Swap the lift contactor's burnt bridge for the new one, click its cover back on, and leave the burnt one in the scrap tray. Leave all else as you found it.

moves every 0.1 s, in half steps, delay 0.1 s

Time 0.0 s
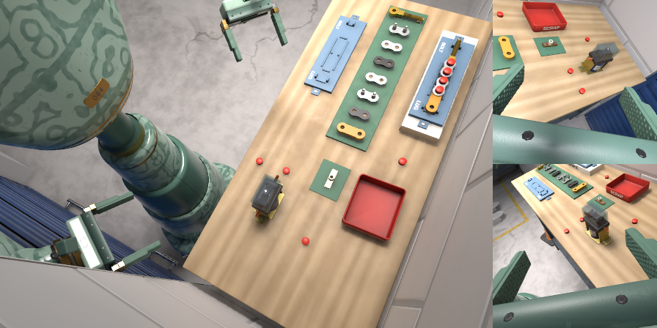C567 R428665288575542551556503417110e325635299 L486670387530550419413479455110e409619463

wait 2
L502500498503502496500
L507502497505502493500
L511504494508504487500
L514506492511506482500e509506495
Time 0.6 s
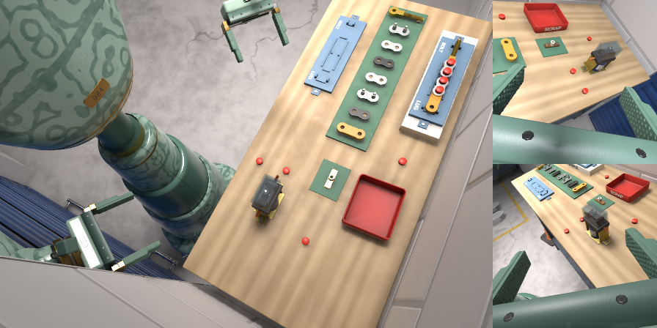C567 R428665288575542551555503417110e325635299 L487670387531551419412484456110e409620463

L520508491514506476500e513504496
L526506488517508471500e517506495
L531506485520512465500e519508493
L535504484523514459500e522510492
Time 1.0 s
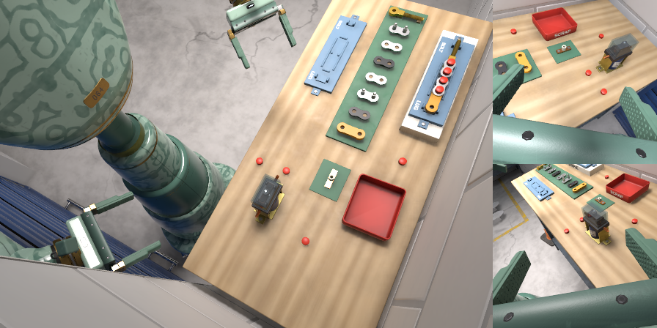C567 R428665288575542551555503417110e325635299 L492672385536553423408506461110e412621461

L538498480526514454500e522510490
L543492477527516448500e524510488
L547484474530518442500e528510489
L550478468531520436500e531510487
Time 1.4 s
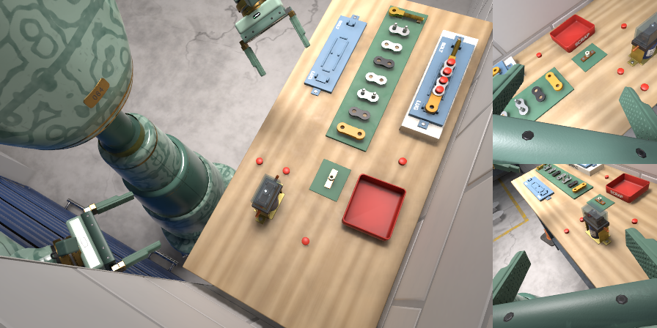C567 R428665288575542551555503417110e325635299 L502671379548552429416551480110e419624459

L549466462532522431500e533510485
L548456458536526423500e533510483
L543444449536528419500e535510484
L539434442536528413500e540508483
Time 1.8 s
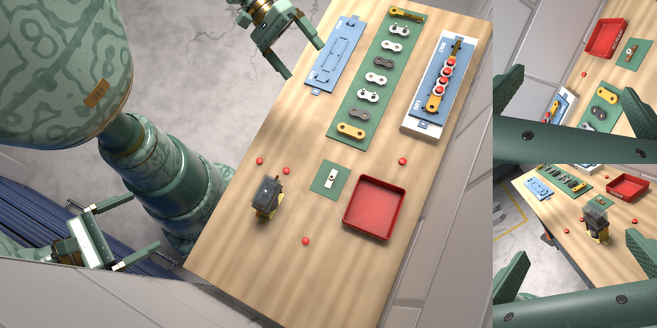C567 R428665288575542551555503417110e325635299 L512662370560539430455589511110e426626455

L528426434536530409500e542506483
L515420427537532405500e542502483
L499414423536532401500
L484412418532534396500
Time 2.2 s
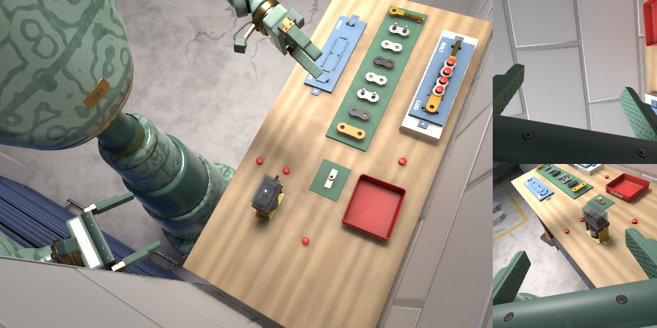C567 R428665288575542551555503417110e325635299 L516645354562514423528588538110e435627451

L466418417533536394500
L448424416533538390500e547494484
L431436419532540388500
L416450422528542387500
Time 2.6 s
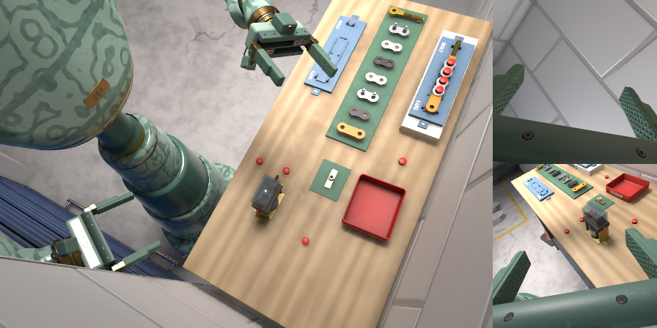C567 R428665288575542551555503417110e325635299 L506630337539491409589529535110e445626447

L408468431526542387500e546488482
L403488440525544389500e542488481
L401510452525544389500e542486483
L404530467523546390500e543484485
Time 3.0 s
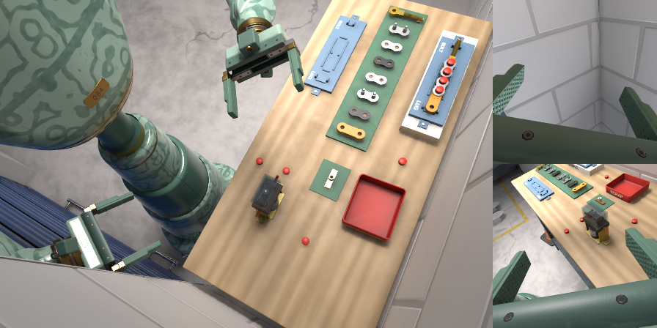C567 R428665288575542551555503417110e325635299 L488626325504490401590456508110e452624444

L416548481522548396500e543482487
L428562494524550399500e541480485
L446572505523548403500e537478486
L462578518522548406500e537476488
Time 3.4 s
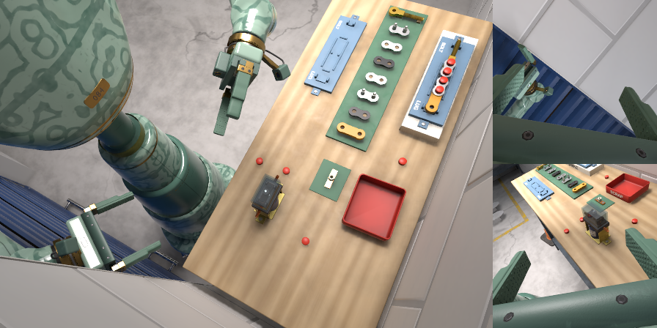C567 R428665288575542551555503417110e325635299 L470638322468521407521406472110e462620440

L479582527523548413500e534478490
L498580534524546419500e532478489
L514576539526544423500e530478489
L527568543525542429500e526478490
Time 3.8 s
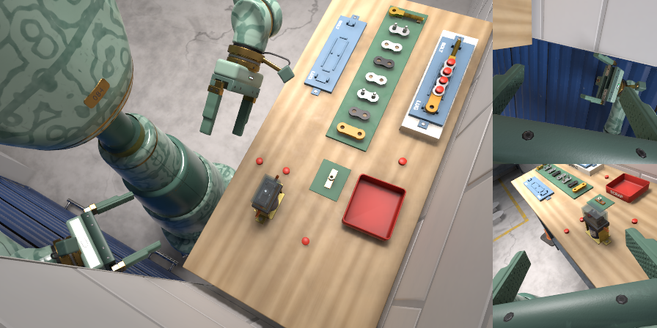C567 R428665288575542551555503417110e325635299 L468654327462552424461416462110e467616438

L537560545526540433500e524480492
L545550544525536439500e522480492
L549542543526532446500e519482493
L552534541525530452500e517484493
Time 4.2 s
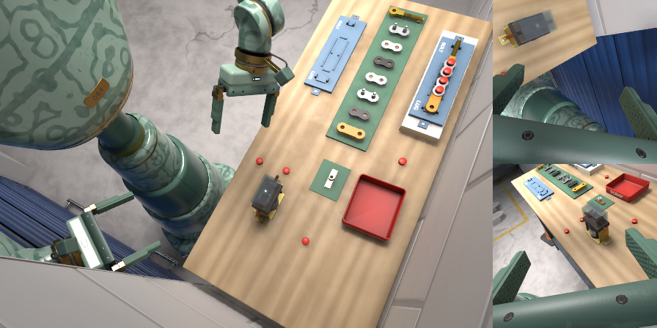C567 R428665288575542551555503417110e325635299 L477667338477582447415457470110e473611436

L550524537522526457500e515486495
L547516535519522463500e515484496
L542512530518518469500e513486496
L538508525515514474500e509490495
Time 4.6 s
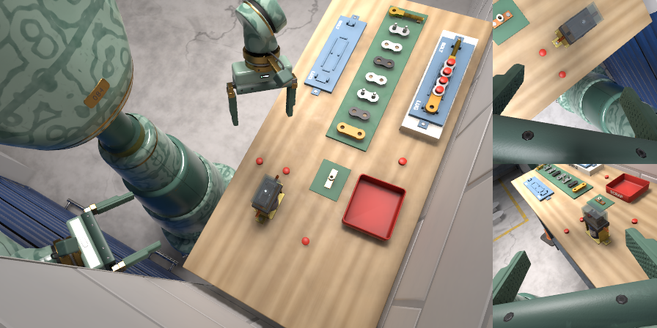C567 R428665288575542551555503417110e325635299 L487671345492592461403484481110e475609436

L531504520512512480500e507494497
L524502514511508486500
L514502511508506491500
L507500505503502494500
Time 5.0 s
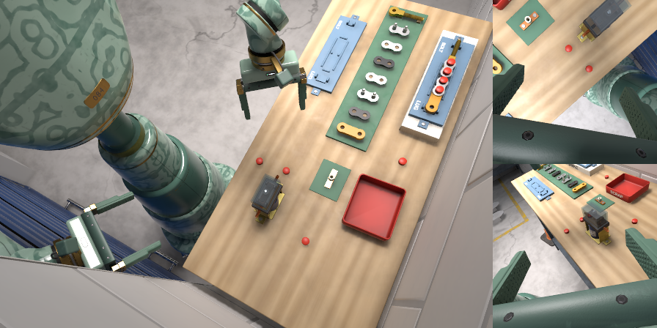C567 R428665288575542551555503417110e325635299 L493672348502595469401498488110e477607435

L502498502500500498500
hold
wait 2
B500501497
B499504489
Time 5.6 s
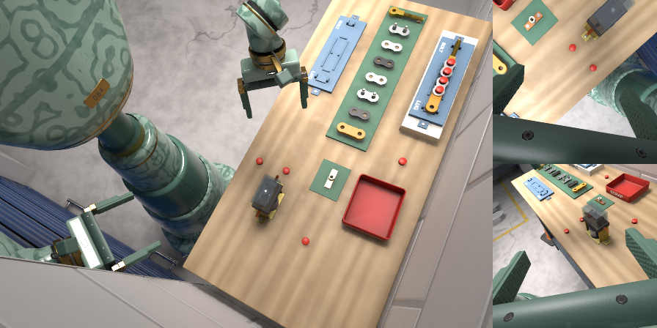C567 R428665288575542551555503417110e325635299 L493672349504595469401500489110e477607435

B498508476
L500500502 B497513462
B496518449
B496522439
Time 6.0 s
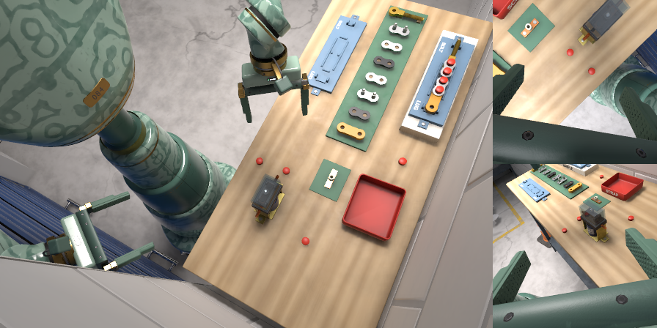C567 R424665288578542546550503413110e323635305 L493672344502595469400500495110e483607432

B496524432
B496526426
B495526424
B495527424
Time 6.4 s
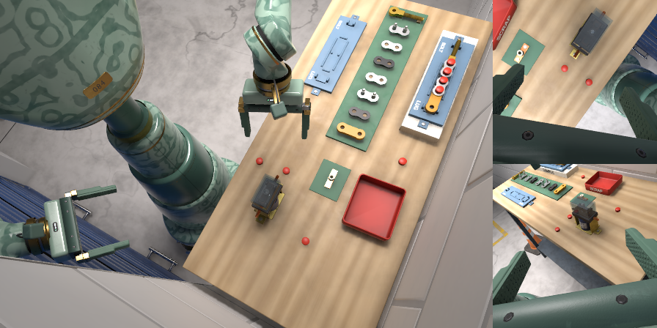C567 R414665291585542530532503405110e317635328 L492672332495595470401500515110e499607420

B495526426
B496524432
B496521440
B497517450
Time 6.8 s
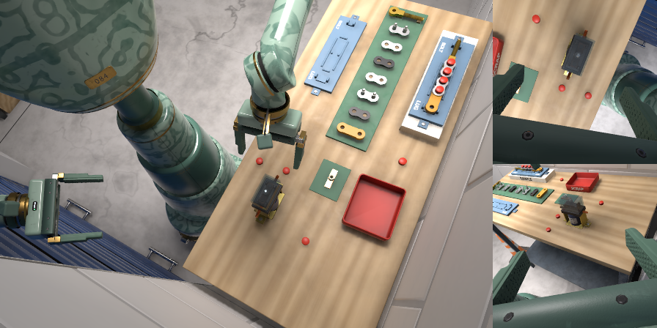C567 R402665296590542511511503401110e316635353 L488672320489595471407500536110e514607404

B497513462
B498509475
B499504489
hold
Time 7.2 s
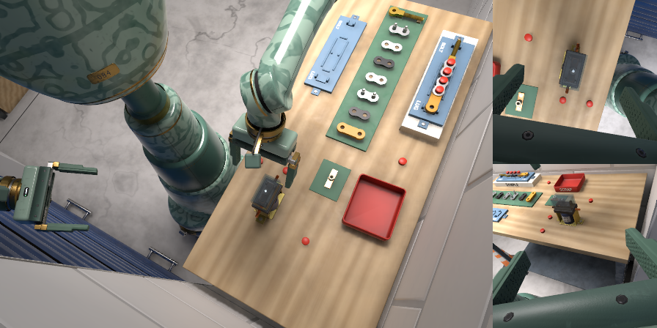C567 R397665300591542500498503400110e318635367 L485672313486595473412500547110e521607393

hold
hold
hold
hold
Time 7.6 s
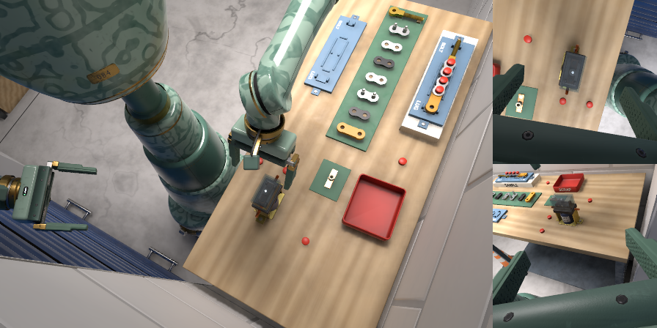C567 R396665300591542500499503400110e318635367 L484672312486595473412500547110e521607393

hold
hold
hold
R500502500e489500494 L500502500
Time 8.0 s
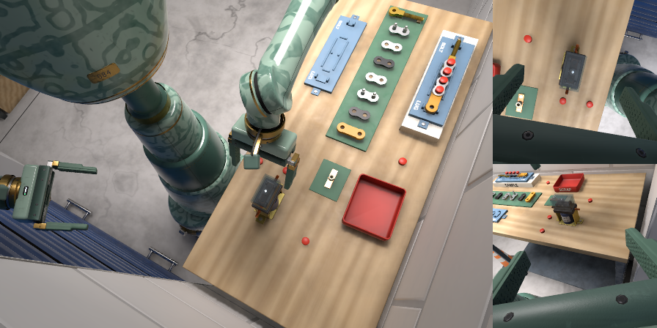C567 R397665300591542500499503400110e318635367 L485672313486595473412500547110e521607393

R500512500e463500481 L500512500e502510498
R500528502e446508470 L500528500e505524497
R500544500e445516466 L498544500e502536498
R500554500e452520463 L498554500e500544498
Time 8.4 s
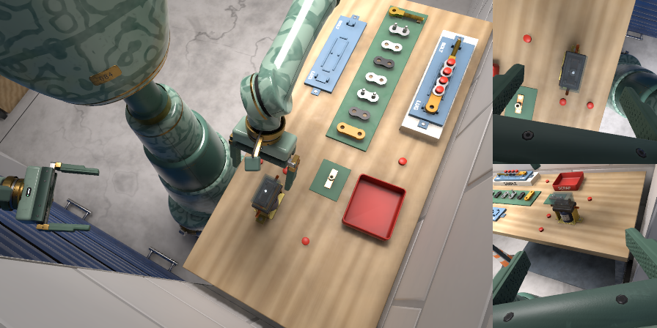C567 R397669300590543500499503400110e309637361 L485676313486595473412500547110e521611393

R500552500e463522469 L500550500e500542498
R500542502e472526477 L500544502e502540498
R500538502e477528480 L500540502e502538498
R500540502e477528478 L500540500e502540498
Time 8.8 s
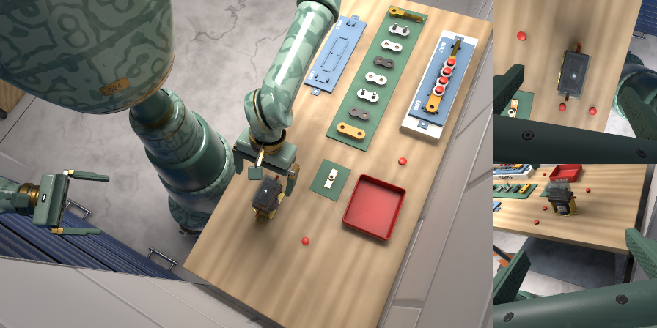C567 R397679300590543500498503400110e303641357 L484686313486595473412500547110e521618392

R500542500e478526474 L500542500e502542498
R500540498e477524472 L500540500e502540498
R500532500e475520469 L500532500e504536499
R500516502e475506471 L500516500e506522499
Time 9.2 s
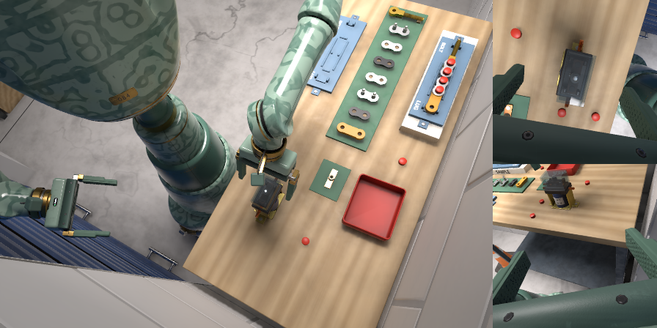C567 R397688300590543500498503400110e298646351 L484695313486595473412500547110e522627392

Re485496481
hold
hold
hold
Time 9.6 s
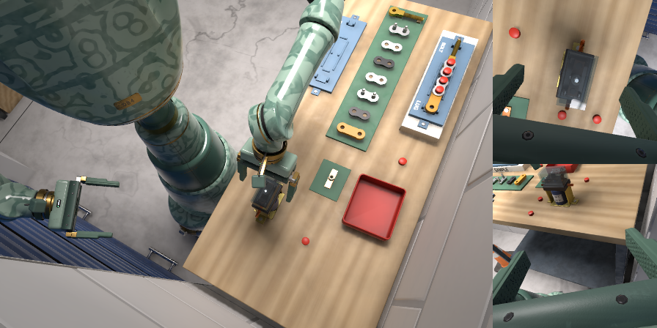C567 R397690300590543500498503400110e295647347 L485697313486595473412500547110e522629392

L494524501500502500460
L490546500500502500460
L492554501500502500460
L496552501500500500490
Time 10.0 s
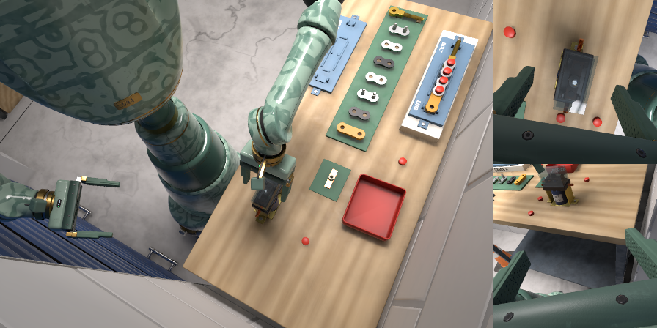C567 R397690300590543500498503400110e295647347 L483702313485595473412500548074e521632391

L498542500
L500532502
L500516500
hold
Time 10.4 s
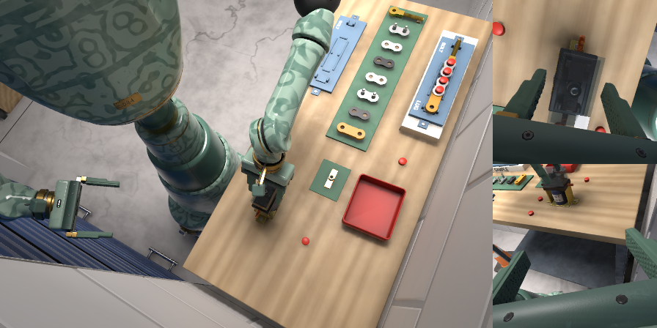C567 R397690300590543500498503400110e295647347 L483711313485595473412500548064e518636391

L500500500
hold
L500500502500500500460
L500500502500500500460
L500500500500500500460
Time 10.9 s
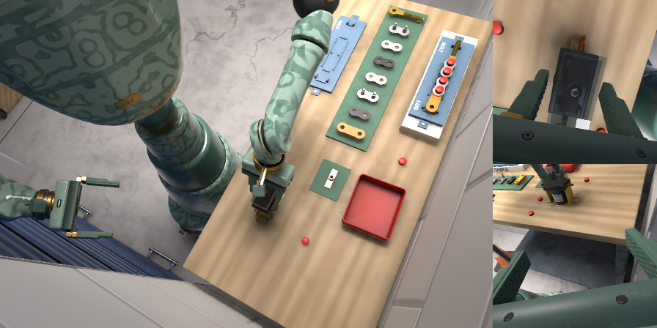C567 R397690300590543500498503400110e295647347 L483712313485595473412500548041e517636391

L500500502500500500490
L500500502500500500490
L500500502500500500490
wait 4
L500490500
L500478500
L500462500
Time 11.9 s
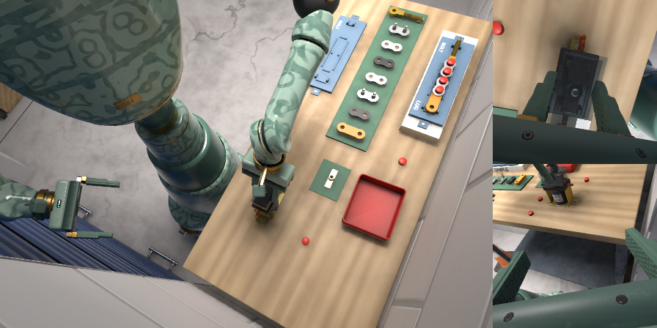C567 R397690300590543500498503400110e295647347 L483712313485595473412500548041e518636391

L498446500
L490442486
L482442466
L468464438
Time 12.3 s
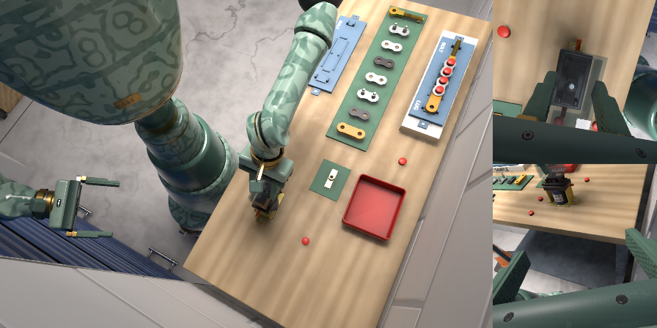C567 R397690300590543500498503400110e295647347 L482701311485595473412500548041e520632388

L456492417
L450516412
L454534417
L465560435
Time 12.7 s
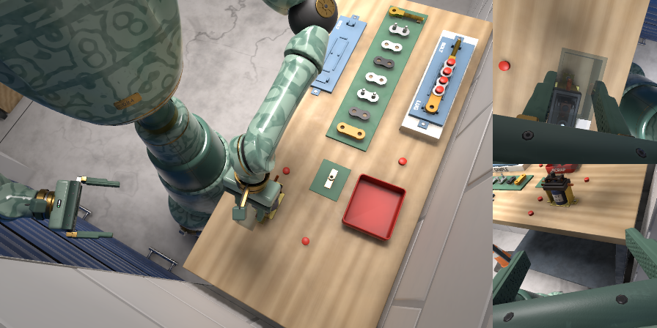C567 R397690300590543500498503400110e295647347 L473700294485595474412499548041e510635371

L475580455
L488592478
L495590491
L500576500
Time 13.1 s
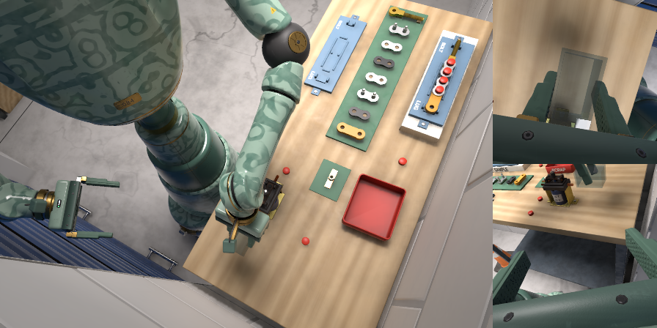C567 R397690300590543500498503400110e295647347 L468715286485595474412500548041e500640365

L502562502
L502546502
L500532502
L500516502
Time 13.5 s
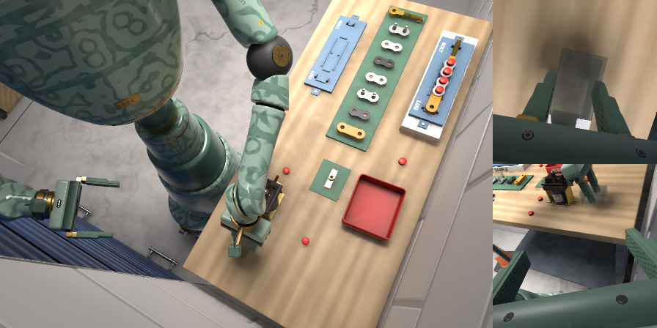C567 R397690300590543500498503400110e295647347 L468728285485595473412500548041e492645363

hold
hold
L502504502500500500513
hold
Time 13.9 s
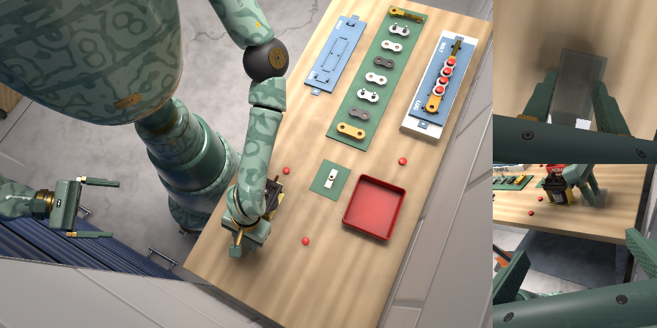C567 R397690300590543500498503400110e295647347 L468730285485595473412500548041e491645363

L502502500
hold
hold
hold
L500468502
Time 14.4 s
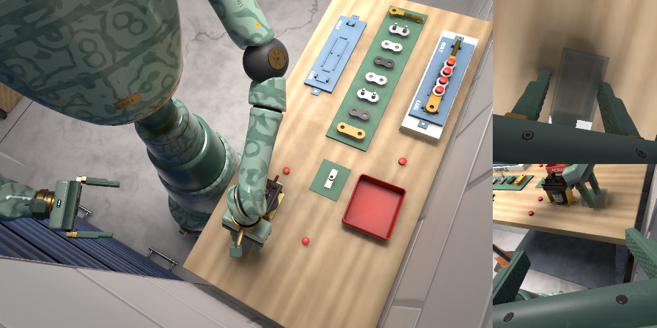C567 R397690300590543500498503400110e295647347 L468731285485595473412500548054e491645363

L500436502
L502410502498500502500
L505398509497500504500
L514398527498500502500e563470535
